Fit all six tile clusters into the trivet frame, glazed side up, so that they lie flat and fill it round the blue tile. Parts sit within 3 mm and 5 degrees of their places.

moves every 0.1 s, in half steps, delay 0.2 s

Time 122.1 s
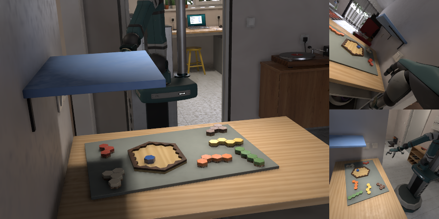C518 R454595606491595470472469409051t515502625i515592626m506544575e485509723

B500500582
B500500582
B500500581
B500500580
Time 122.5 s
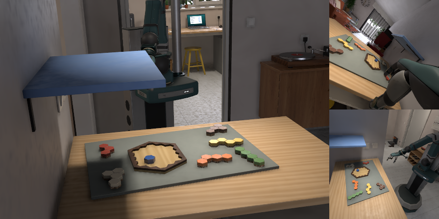C518 R485595604498595469494469405051t515502625i515592626m506544575e488509724

B500500577
B500500573
B500500567
B500500560
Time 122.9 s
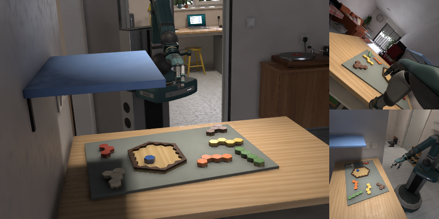C518 R515595609505595470516469406051t515502625i515592626m506544575e490509726

B500500552
R500498500 B500500543
B500500534
R498500499 B500500523
